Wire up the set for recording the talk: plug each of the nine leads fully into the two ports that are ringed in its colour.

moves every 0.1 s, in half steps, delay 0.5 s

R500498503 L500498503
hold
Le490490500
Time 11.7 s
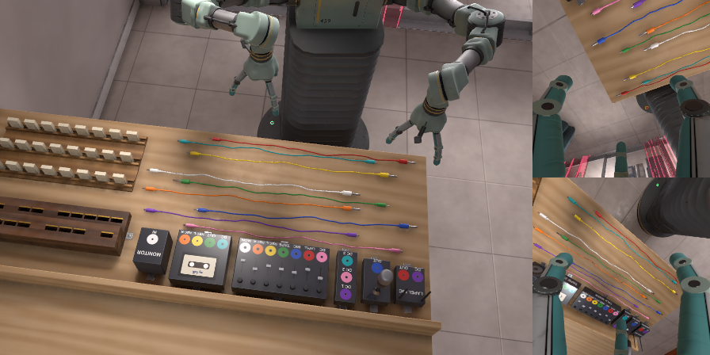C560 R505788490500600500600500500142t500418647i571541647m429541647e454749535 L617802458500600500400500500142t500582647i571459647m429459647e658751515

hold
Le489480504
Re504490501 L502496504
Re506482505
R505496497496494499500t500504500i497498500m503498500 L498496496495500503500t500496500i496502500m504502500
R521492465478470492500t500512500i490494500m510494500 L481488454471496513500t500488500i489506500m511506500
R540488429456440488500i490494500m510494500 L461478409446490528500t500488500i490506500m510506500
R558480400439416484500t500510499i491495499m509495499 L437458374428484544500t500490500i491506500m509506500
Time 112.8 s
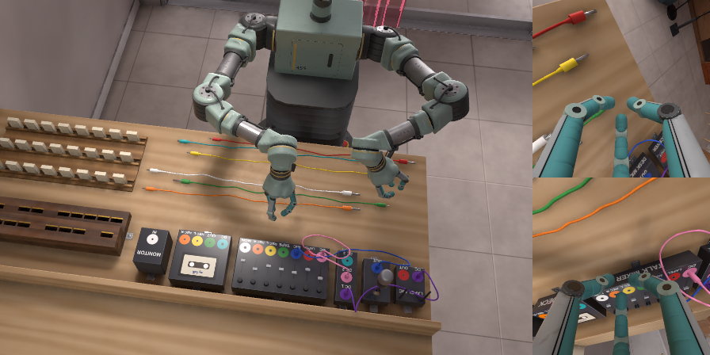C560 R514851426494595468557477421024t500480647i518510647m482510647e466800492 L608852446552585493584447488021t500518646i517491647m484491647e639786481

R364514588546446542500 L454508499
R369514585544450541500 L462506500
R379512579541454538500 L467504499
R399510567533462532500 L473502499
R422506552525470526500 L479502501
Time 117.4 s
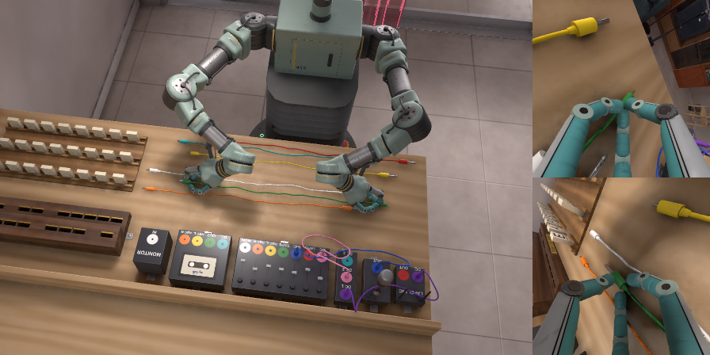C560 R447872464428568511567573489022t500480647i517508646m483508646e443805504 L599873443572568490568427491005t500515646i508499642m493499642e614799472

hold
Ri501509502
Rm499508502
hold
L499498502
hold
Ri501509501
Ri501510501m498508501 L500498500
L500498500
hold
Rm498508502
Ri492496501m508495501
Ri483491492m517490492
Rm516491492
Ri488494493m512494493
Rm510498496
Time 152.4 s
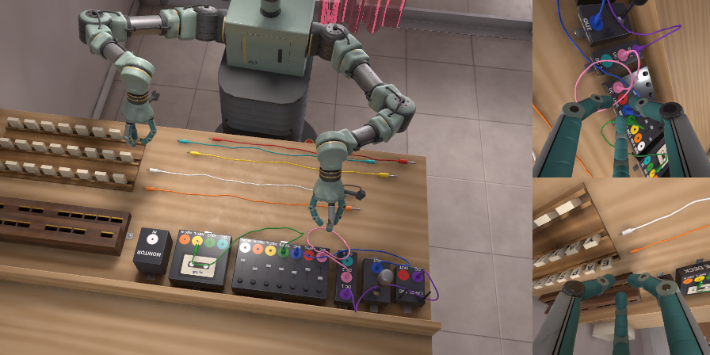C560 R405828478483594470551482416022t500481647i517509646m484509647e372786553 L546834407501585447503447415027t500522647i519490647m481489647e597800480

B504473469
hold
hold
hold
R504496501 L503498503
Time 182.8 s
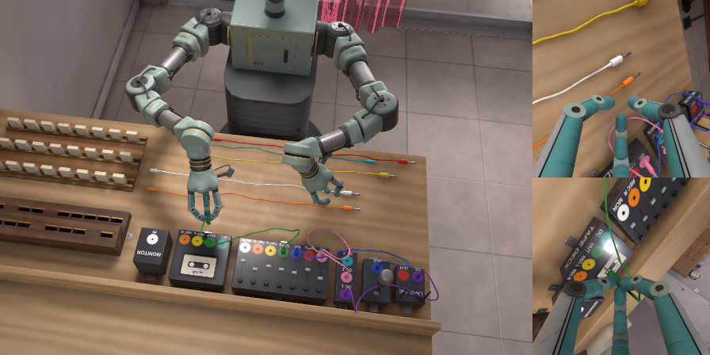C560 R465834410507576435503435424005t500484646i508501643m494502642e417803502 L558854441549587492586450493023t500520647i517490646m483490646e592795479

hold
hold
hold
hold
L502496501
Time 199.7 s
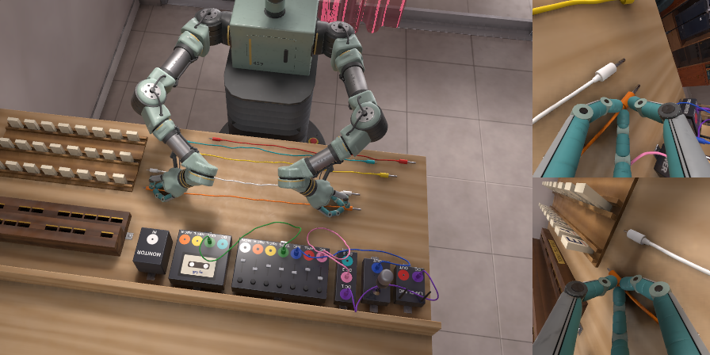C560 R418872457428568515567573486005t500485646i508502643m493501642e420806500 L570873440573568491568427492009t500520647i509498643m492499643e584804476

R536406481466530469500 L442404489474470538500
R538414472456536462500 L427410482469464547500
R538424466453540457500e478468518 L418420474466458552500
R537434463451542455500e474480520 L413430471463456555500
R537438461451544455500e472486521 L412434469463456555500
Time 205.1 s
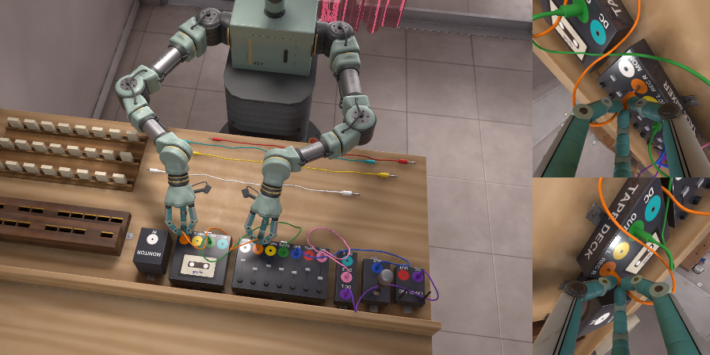C560 R446852410503573432503432427005t500485646i508503644m493502643e406812509 L502850401478573435522568569008t500520647i508498643m492499643e577807475

hold
L503498503
R502496504
hold
hold
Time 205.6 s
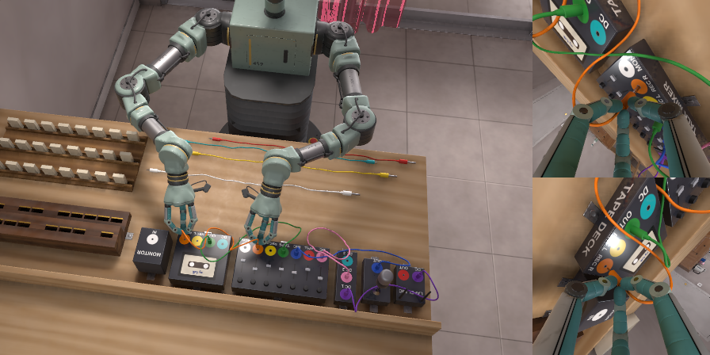C560 R446849410503574432502432426005t500485646i508503644m493502643e406810509 L502850401478573435522568570008t500520647i508498643m492499643e577807475

R502504504497504503500
R502512507495506506500
R502516507
R502514504
R500508500
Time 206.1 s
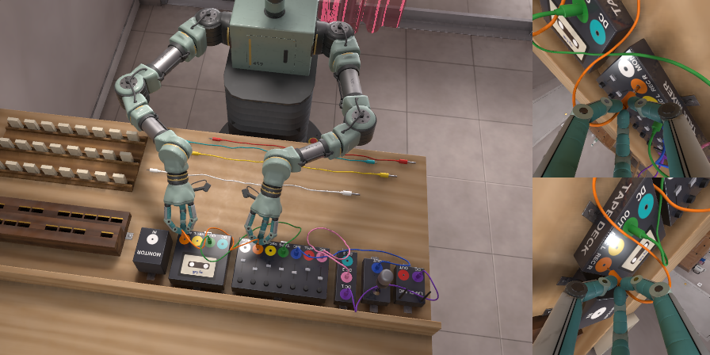C560 R446849410503574432502432426005t500485646i508503644m493502643e406810509 L502850401478573435522568569008t500520647i508498643m492499643e577807475

R500504497
R500504500
R502506504
hold
hold
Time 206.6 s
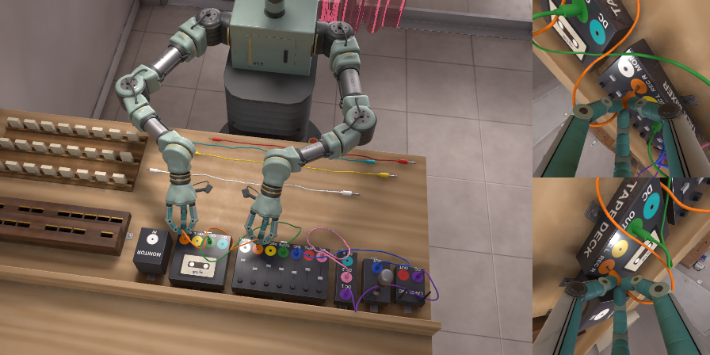C560 R446851410500572431503431428005t500485646i508503644m493502643e406811509 L502850401478573435522568570008t500520647i508498643m492499643e577807475

hold
hold
R500508503e504502495 L500504503
R502514504e505504497 L500510503
L500516503
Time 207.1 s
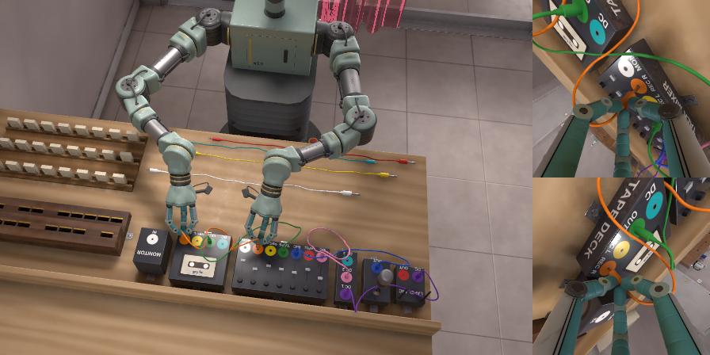C560 R446852410500572431502431428005t500485646i508503644m493502643e406812509 L503850401478573435522568569008t500520647i508498643m492499643e577807475

R502512504 L502520501
L502524501
R502510501 L502526501500500500500
R500516503 L503528503
R500520503 L502528504
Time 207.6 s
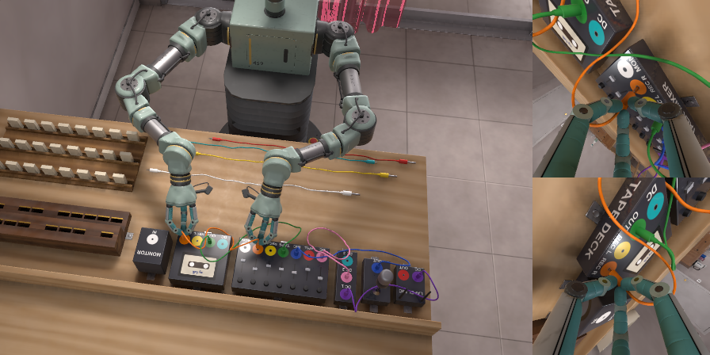C560 R446852410500572430502430428005t500485646i508503644m493503643e406812509 L502851401478573435522568570008t500520647i508498643m492499643e577807475

R501524506 L503532505
R501528506 L502536504i490505494m510505494
R499534504 L503540503m510507494
R500536503 L502542501
R499534502 L502534501i489506494m511506494
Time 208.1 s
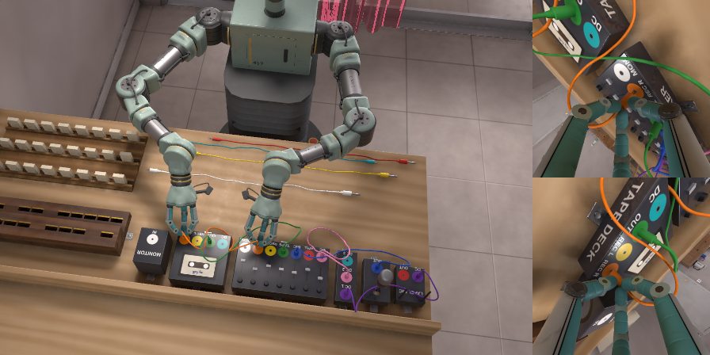C560 R446854410500572430502430428005t500485646i508504644m493504644e406812509 L502853402477572435522569569010t500520647i509496644m492496643e577809475

hold
R499530502
hold
hold
R499532502
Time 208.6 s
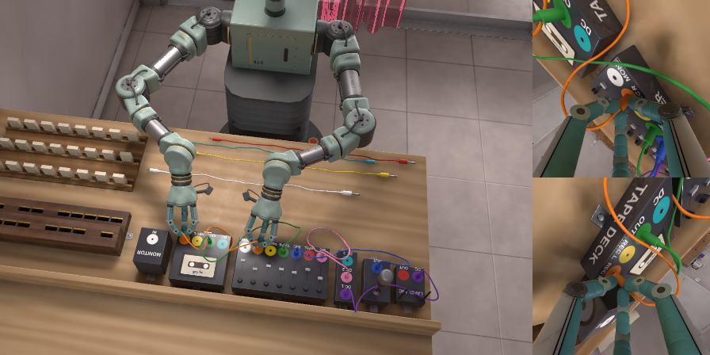C560 R446855411500571429502429429009t500485646i508508645m492508645e405814510 L503857402477572434522570568012t500520647i509494644m491494644e578812475

R499534502
R499536502
R499530502
hold
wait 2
R500510497i495496497m506495497 L501506498i509497503m490497503
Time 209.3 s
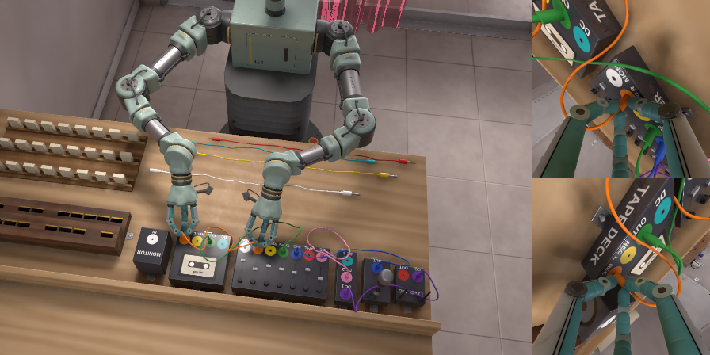C560 R446856412500571429502429429011t500485646i509509645m492509645e405815510 L503857403477571434522570568013t500520647i509493644m492493644e578812475

R501494493i500499500m500499500 L500492497i510497503m488497503
R499486494t500498500i501500500m499500500 L502482501i512497503m487497503
R500480503t500497500i502502500m497502500 L504468508i508498502m492498502
R500466518 L509452528i501500500m500499500
R501452534502498501500 L517440542501502498500i497501500m503501500
R498440553506494505500i502501501m498501501 L535440559506514487500i496501499
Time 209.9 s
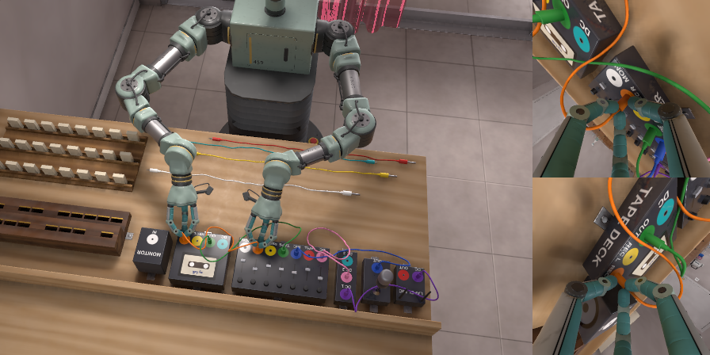C560 R446857412500570429502429430012t500485646i509510645m492510645e405815510 L503857403477572434522570568014t500520647i510492644m491492644e578812475

R495438566514486511500i503499501m497499501 L555450565513526474500
R489456574525474520500i504499501m497499501 L571472571520540462500
R485480578536464529500i503499501m497499501 L581492568524548455500
R481500580543456535500 L585506569528552450500
R480510579547454538500 L587512568527554447500
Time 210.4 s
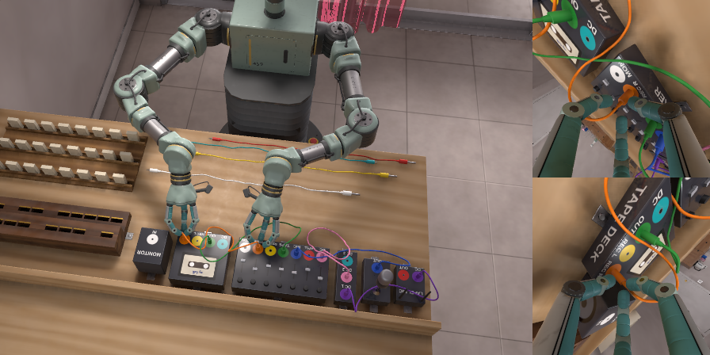C560 R446853412500572431503431428017t500482646i511511645m489511645e404812511 L503853405477573435522569569027t500520647i520490647m481489647e580808475

R480512579547452538500i501500500m499500500 L584510568527554447500
R480512579547452538500 L584512568527554447500
R481512580547452541500 L584510568527554447500
R481512580547452541500 L584512568528554446500
R481514580547454541500 L585512569528554446500
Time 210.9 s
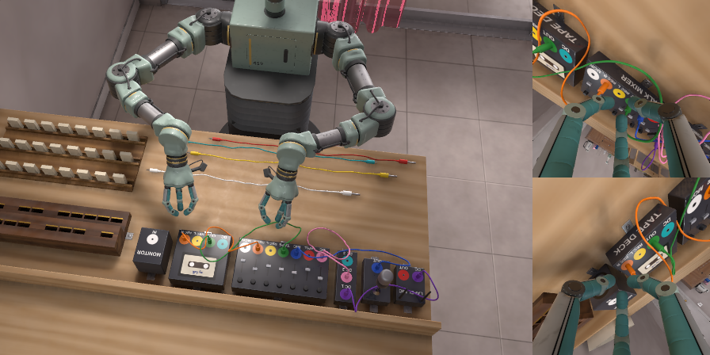C560 R444846426500582443524445420020t500482646i515510646m485510646e400803515 L516848417482584449553552567024t500520647i517490647m483490647e591800478

R480514579548454539500 L584514568528554446500
R480516579547454538500 L583514570527554447500
R481516580547452538500 L583514570527554447500
R481516580547452538500 L583514570527552447500
R483516579545454539500 L583514570527552447500
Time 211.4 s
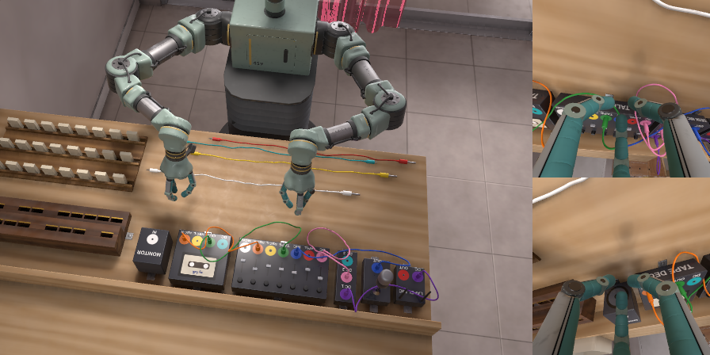C560 R440850442491595471559482422021t500482646i516510646m485510646e401797515 L533851431499595468587517546024t500520647i517490647m483490647e597795480

R484516577544456538500 L579514567528550450500
R485514570541460536500 L573512562525548453500
R488512560536466529500 L562510553522540461500
R491508546528474523500 L548506542515530469500
R493504531517484514500 L530504527511518480500
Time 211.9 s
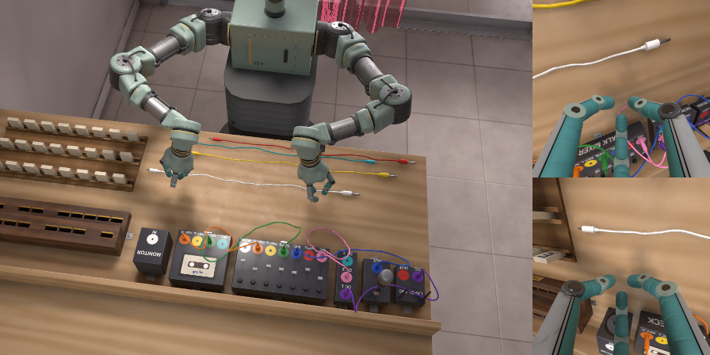C560 R435853458472596495581521445021t500482646i516510646m485510646e405792513 L551854444524595480597478511024t500520647i517490647m483490647e601791483

hold
hold
hold
hold
R500498503500500500500
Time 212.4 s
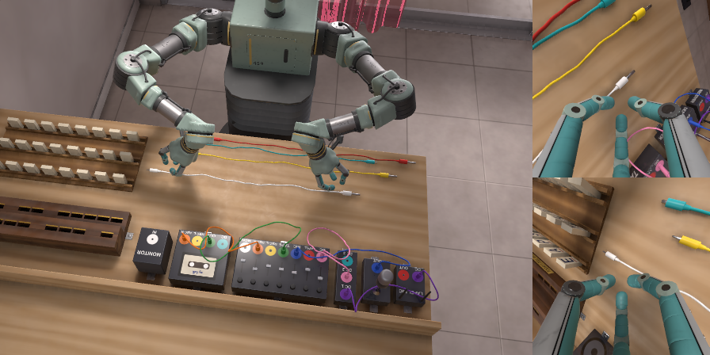C560 R432856471452587509584549475021t500482646i516510646m485510646e409788511 L564856454545588483585452480024t500520647i517490647m483490647e603788484

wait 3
R486512504502496510500 L503508500498494490500
R472526506504494521500 L504520495494486479500
R455542507506490533500 L505534491492478468500
R448550507507490539500 L504542488490474461500
R451554507505490535500 L508548491492476465500
R458552507503494525500 L512552492493482471500
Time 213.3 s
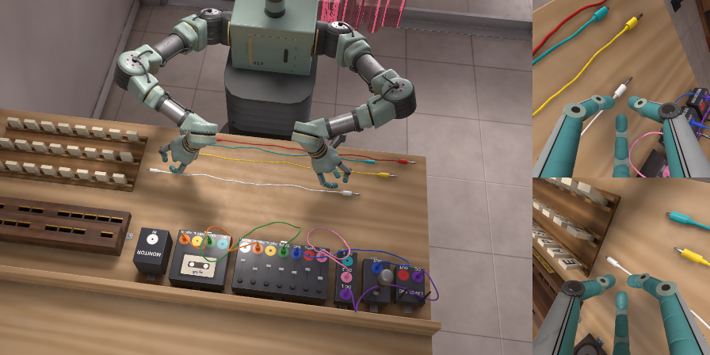C560 R432857473448584511583554482021t500482646i516510646m485510646e410787510 L567857456550585484581448473024t500520647i517490647m483490647e603787484

R472546506501496514500 L514548496495488483500
R482536506 L514542499
R489528504 L513534500
R493522505 L510524500
R496514502 L506516502
